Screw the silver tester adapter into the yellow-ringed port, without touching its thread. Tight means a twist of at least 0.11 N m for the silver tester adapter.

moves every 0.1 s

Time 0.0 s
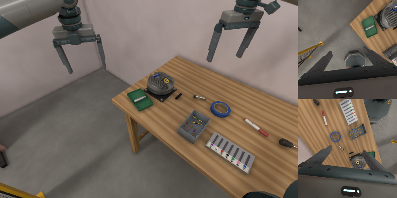C546 R576580387500600500403500476128e629527321 L433591383500600500597500524128e385536312

R499499498 L499499498
R499501498 L499502498
R499508498e497509503 L499508498e503510502
R499516499e497518503 L499517499e503519502
R500525499e498525503 L499525499e503527502
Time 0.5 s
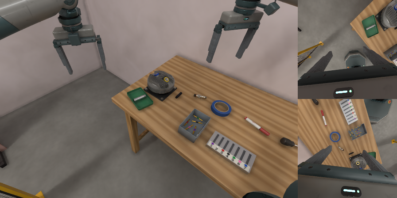C546 R576581387500600500403500476128e629527321 L433591383500600500597500524128e385536313

R499527499e498526503 L500527499e502528502
R499525499e498524502 L500525498e502526502
R499523498e498524502 L499524498e502525501
R499522498e498524502 L499523498e502525501
R499521498e497524503 L499522498e503524502
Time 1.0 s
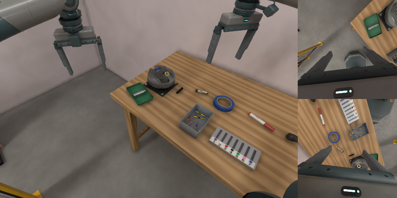C546 R576582387500600500403500476128e630528321 L433593383500600500597500524128e385537313

R499518499e497522503 L499518499e503522502
Re496516503 L499511499e504516502
hold
R499499498
hold
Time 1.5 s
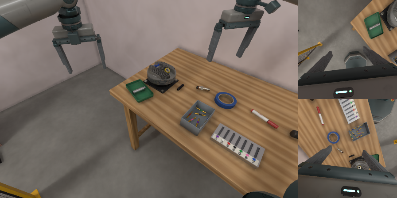C546 R576580387500600500403500476128e629527321 L433591383500600500597500524128e386536313

hold
hold
R486502502501503499497 L490500493
R472505505503506499493 L480499486
R455507509505510498500 L467499478
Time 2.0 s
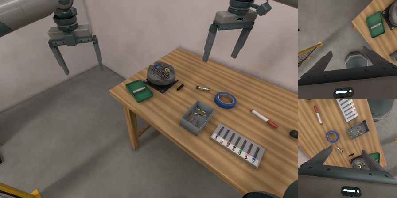C546 R570582388501600502402501481121e627527323 L429591380500600500597500524128e382536311

R446508511506512498496e467491526 L460499473
R441509512506513498500 L459499472
R441511512506514498495 L461499473
R442513512506514498500 L467499476
R443514513506514498495 L472499480
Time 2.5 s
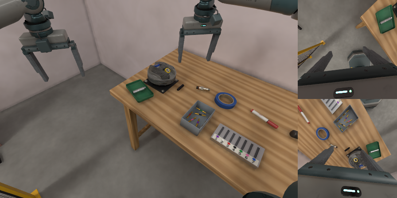C546 R548586394506599509400506500112e611523335 L414591370500600501597500524128e367538300

R443514513507514498500e448495527 L478499484e484500485
R443515513507515498494e445496525 L482500487e489499489
R443515512507515498500e442498524
R444517512507516498494e440502522 L495499496
R445519513508516497500
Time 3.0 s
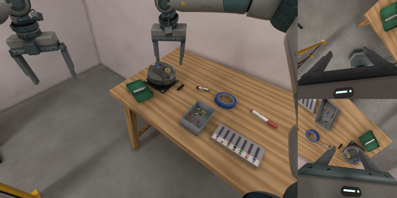C546 R522593400513598516403509524095e587521346 L407591366500600500597500524128e362538294

R446521513508517497493
R447522512508517497500
R448523511508518498493
R450525511509518498500
R452528511509518497491
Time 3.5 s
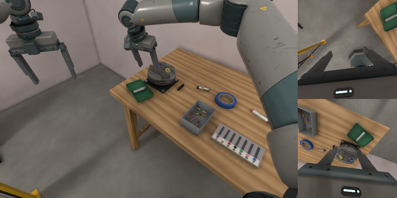C546 R496605407524594523416509554072e558526353 L407591365500600500597500524128e362537294

R456532511509519497500
R461534510509519497491
R467537508509519497500
R472540507509518497492
R479542506508517497500
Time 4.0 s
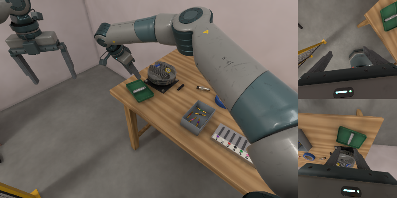C546 R481620411536590525434505575055e529539352 L407591365500600500597500524128e362537294

R487541505508515497495
R494535503506511498500
R498527501505507499500
R501516501503504500500
hold
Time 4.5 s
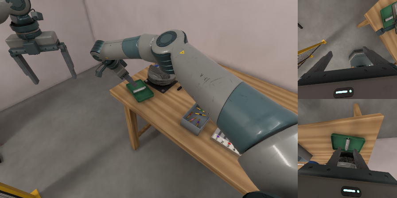C546 R477635413543587526448500585050e516552348 L407591365500600500597500524128e362537294

hold
hold
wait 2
R502498498 L502498498
R503498498
hold
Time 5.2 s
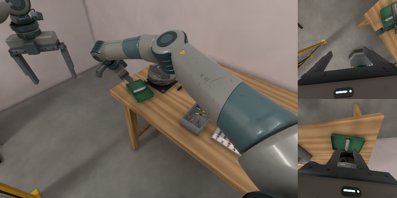C546 R477635413543587526448500585050e516552349 L407591365500600500597500524128e362537294

hold
hold
R505508500502500496496
R508518502504500493492
R510527503505500491500
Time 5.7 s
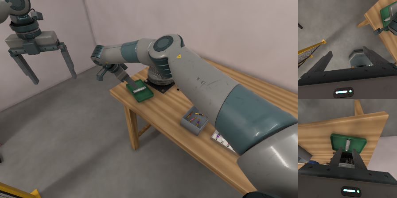C546 R478639414547583528448501586042e514555348 L407591365500600500597500524128e362537294

R511528505506500492500
R511527504504499494500
R511523504
R509517503
R507513501501500500500
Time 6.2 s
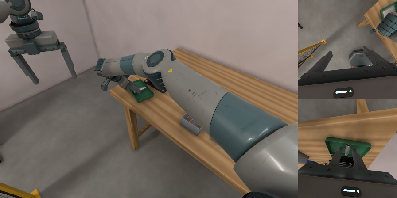C546 R482650416553579532448501585042e510565345 L407591365500600500597500524128e362537294

R504507500
hold
hold
R502499499500500500460
R502499499500500500460
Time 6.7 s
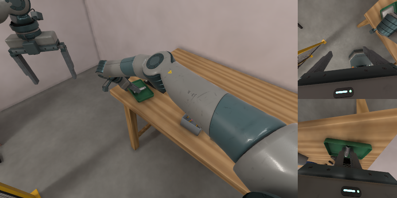C546 R483651416553579532448500585019e510567345 L407591365500600500597500524128e362537294

R502499498500500500479
hold
hold
hold
R501485498500500502500
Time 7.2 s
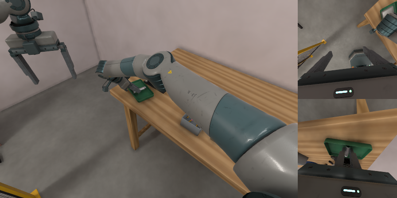C546 R483651416553579532448500585019e510566345 L407591365500600500597500524128e362537294

R500470498500501505500
R501456499499502510500
R503452498498502515500
R508452499498503519500
R510455500498503521500
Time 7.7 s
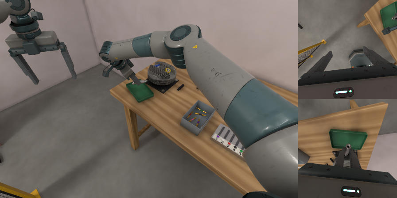C546 R483635416540586531450493586019e525550352 L407591365500600500597500524128e362537294

R512459501498503522500e560467511
R514461501498503522500e562473507
R517464501499503523500e564478505
R520467502498504523500e566486501
R523470503498503522500
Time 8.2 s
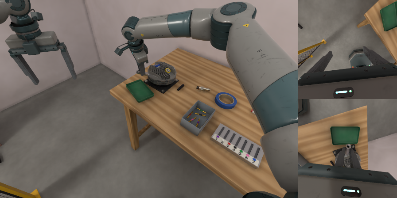C546 R490618417507596527460478589019e555537355 L407591365500600500597500524128e362537294

R525473503498503522500
R526475503499503522500
R527478503499503522500
R528480504499503522500
R529482504498503522500
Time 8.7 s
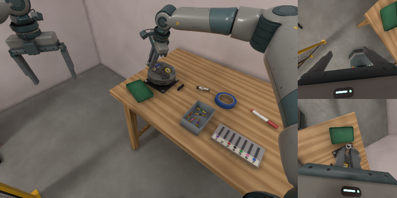C546 R502608419475593526474468591019e584538351 L407591365500600500597500524128e362537294

R530484504498503522500
R530487505499503522500
R529490504499503522500
R528492505499503522500
R528494505499503522500
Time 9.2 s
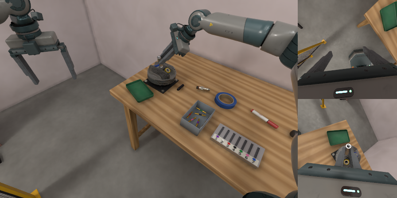C546 R514603421446580526490464593019e607547342 L407591365500600500597500524128e362537294

R528496505499503522500
R527498505499503522500
R525500505499503522500
R523502505499503522500
R521503505499503522500
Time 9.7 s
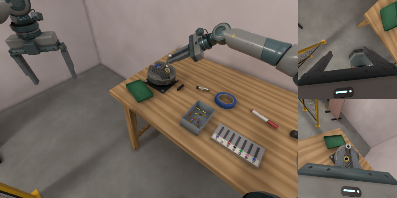C546 R525603424426561527505465593019e621561333 L407591365500600500597500524128e362537294

R519506505499503522500
R517507505499503522500
R514510505499503522500
R510511504499503522500
R507511504499503520500
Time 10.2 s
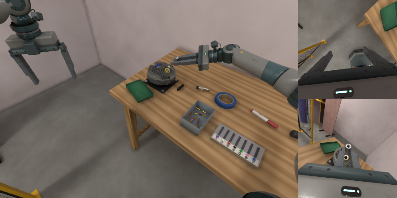C546 R532608426410533529520471594019e624577327 L407591365500600500597500524128e361537294

R505509503500502516500e491529497
R501509503500502510500
R497510503
R495509502
R496507502
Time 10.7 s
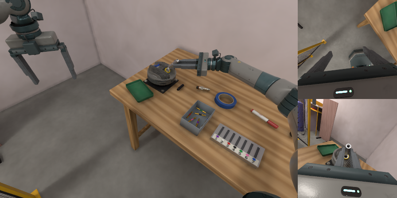C546 R533613429407520532526475593019e621586326 L407591365500600500597500524128e362537294

hold
hold
R499499499
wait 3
R499498498
R498497498
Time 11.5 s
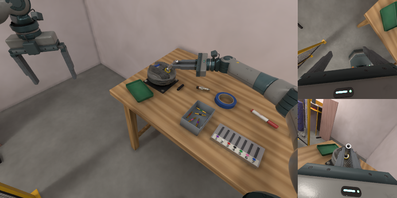C546 R532614429407520531526475593019e620587327 L407591365500600500597500524128e362537294

R497497498
hold
hold
hold
R500499499499503499500
R500499499497506499500
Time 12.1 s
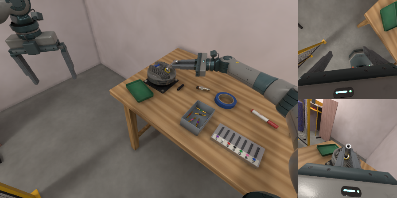C546 R532614429408520532527475593019e620587326 L407591365500600500597500524128e362537294

R500499499495509498500
R500500499494510498500
R501500499495510497500
R500500499496509498500
hold
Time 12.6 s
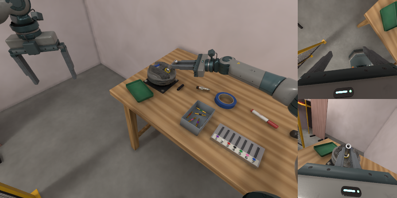C546 R532615429413526543539481590019e626582323 L407591365500600500597500524128e362537294

hold
hold
hold
R500499499499500499500
R499501499
R499502500
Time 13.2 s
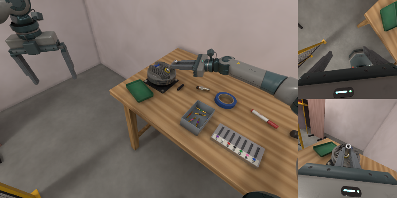C546 R532615429415528545541482589019e626581323 L407591365500600500597500524128e362537294

R498502500
R498501500
R498501499
R498501499
R498501499
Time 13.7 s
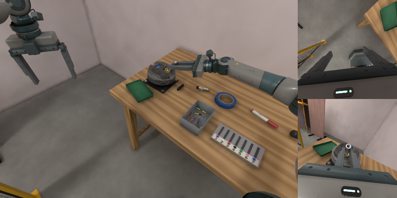C546 R532616430415528545541482589019e626582324 L407591365500600500597500524128e362537294

hold
R499500500
hold
hold
hold
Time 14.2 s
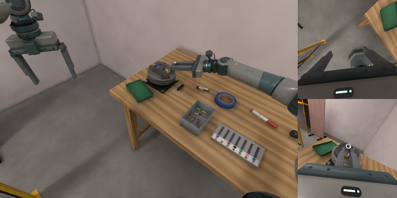C546 R531617430415528545541482589019e625583324 L407591365500600500597500524128e362537294

R500499499498506502500
R500499499496511504500 L500499499
R500499499493516506500
R500499499492518506500
R500499499491519507500
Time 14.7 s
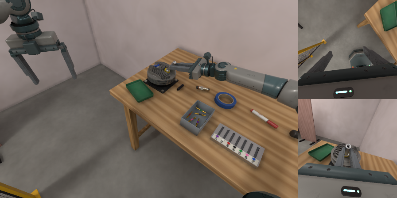C546 R531617430424526559560493580019e629581321 L407590366500600500597500524128e362538295

R500498499491519507500
R499498499491519507500
R499498499491519508500
R499498499491519508500e494479511
R499498499491518508500
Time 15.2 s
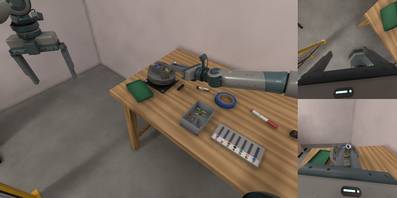C546 R531617430442528577581511557019e630569324 L407591365500600500597500524128e362538294

R499498499492518508500
R499498499492519508500
R499498499492519508500
R499499499492518508500
R499499499494515507500
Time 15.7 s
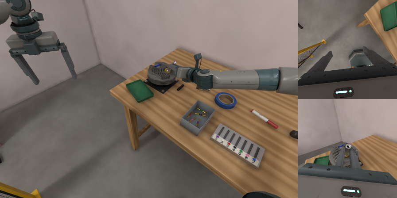C546 R531617430462532587592525531019e625566328 L407591365500600500597500524128e362538294

R500498499495512506500
R500498499497507504500
R501497499
R501496499500501501500
R501496498
hold
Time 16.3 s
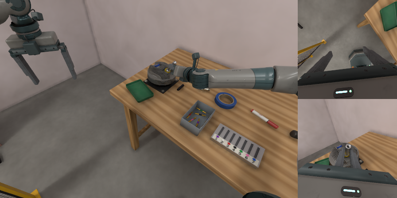C546 R531617429470535589593531519019e623566330 L407591365500600500597500524128e362537294

hold
R500498498
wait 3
R500498498500500500515
hold
hold
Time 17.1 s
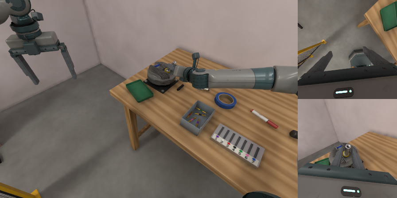C546 R531617429470535589593531519034e623566331 L407591365500600500597500524128e362538294

R500498499497498499500
R500497500492497498500
R501496500487495498500
R500496499484494497500
R500497498482494496500
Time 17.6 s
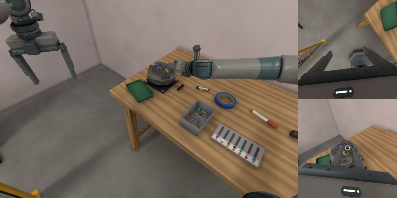C546 R532616430467550580593531519034e623558331 L407591365500600500597500524128e362538294

R499497498481494496500
R499498499481494496500
R500498499481493496500
R500497499482494496500
R500496499482495497500e478472511
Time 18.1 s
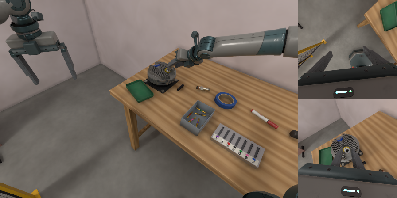C546 R532616430464572559593531520034e617539335 L407591365500600500597500524128e362538294

R500497499482495497500e479487512
R499499498482494497500
R498500497483494497500
R498500497486494497500
R498498497490496498500
